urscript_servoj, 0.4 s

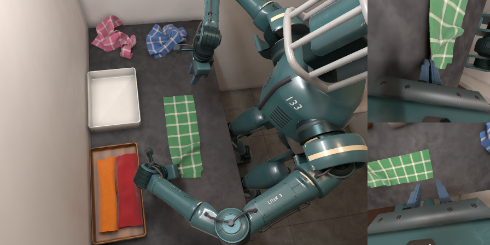R joints 99 63 -96 139 85 -85 76, 332 -209 168, 16 1 -99, 1 -100 -1, 37. L joints 80 25 -105 70 -61 84 -51, 437 109 27, -51 -21 -83, -86 6 51, 3. Torso joints 324. Camera 511 372 1063, -12 -40 -91, -99 15 6
servoj([1.7333, 1.1001, -1.6824, 2.4317, 1.4906, -1.4916, 1.3280]) # right
rq_move(170) # right
servoj([1.4049, 0.4361, -1.8252, 1.2192, -1.0611, 1.4649, -0.8898]) # left
rq_move(248) # left
set_torso([0.324])

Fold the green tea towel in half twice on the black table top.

servoj([1.4042, 0.4347, -1.8250, 1.2131, -1.0612, 1.4668, -0.8937]) # left
rq_move(237) # left
